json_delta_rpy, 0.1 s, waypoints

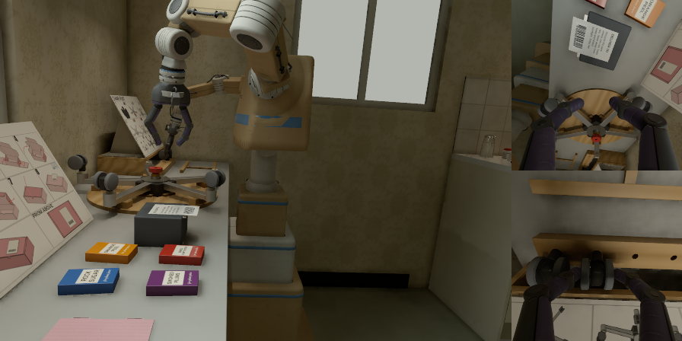R 461 -523 857, 26 0 -97, -1 100 0, 43, tips 0 -29 145, 0 30 146. L 289 390 1021, 7 -20 -98, 94 34 0, 36, tips 0 26 146, 0 -26 146. Base. Camera 130 1277 1125, -8 -98 -19, -100 6 6

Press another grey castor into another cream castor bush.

{"right": {"position": {"x": 0.2, "y": 1.7, "z": 26.2}, "grip": 0.22, "thumb": {"thumb_x": 0.0, "thumb_y": 32.0, "thumb_z": -13.0}, "index": {"index_x": 0.0, "index_y": -48.0, "index_z": -24.5}}, "left": {"position": {"x": -0.1, "y": 0.3, "z": -0.1}, "rotation": {"roll": 0.0, "pitch": -0.2, "yaw": 0.2}, "thumb": {"thumb_x": 0.0, "thumb_y": 0.6, "thumb_z": 0.2}, "index": {"index_x": 0.0, "index_y": 0.0, "index_z": -0.1}}, "base": {"forward": 0.0, "left": -0.5, "turn_left": 0.0}}
